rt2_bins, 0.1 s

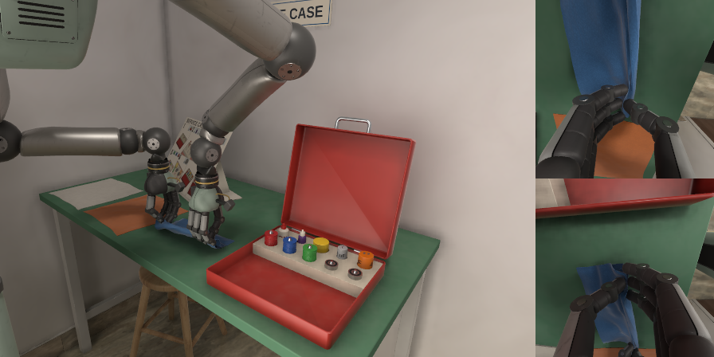R 382 -95 48, -1 0 -100, -100 0 1, 1, tips 0 -8 143, 23 6 145, 0 11 147, -23 7 145. L 377 97 49, 1 0 -100, -100 1 -1, 0, tips 0 7 143, 23 -5 145, 0 -10 147, -23 -5 145. Base. Camera -170 -696 481, 76 56 -31, 60 -80 2

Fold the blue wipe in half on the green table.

0 124 128 124 128 128 128 255 128 128 128 128 128 128 128 128 128 128 128 128 123 127 124 128 128 128 255 128 128 128 128 128 128 128 128 128 128 128 128 128 128 128
